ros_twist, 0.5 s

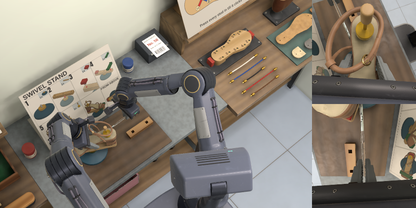R 542 -161 918, 1 0 -100, 100 10 1, 5. L 527 10 927, -22 -45 -86, -90 44 0, 51. Base. Camera -161 325 2590, 35 -32 -88, -62 -78 4

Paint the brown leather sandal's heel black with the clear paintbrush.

right_twist: {linear: {x: -0.044, y: -0.030, z: -0.003}, angular: {x: 0.01, y: 0.00, z: -0.24}}
right_gripper: {position: 0.000}
left_twist: {linear: {x: 0.000, y: 0.000, z: 0.000}, angular: {x: 0.00, y: 0.00, z: 0.00}}
left_gripper: {position: 0.032}
cmd_vel: {linear: {x: 0.000, y: 0.000}, angular: {z: 0.000}}
